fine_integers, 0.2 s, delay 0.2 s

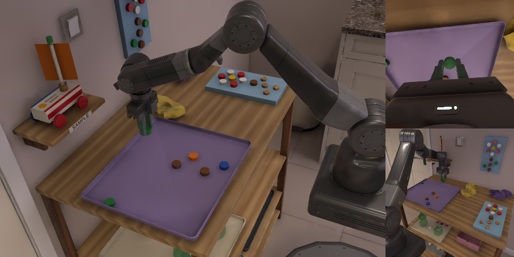R 716 109 939, 0 0 -100, 0 -100 0, 29. Base. Camera 60 966 1750, 39 -69 -61, -89 -45 -6
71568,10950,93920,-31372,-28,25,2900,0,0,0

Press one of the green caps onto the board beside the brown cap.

67838,1277,94564,-31391,-25,92,1921,-10,-4,1
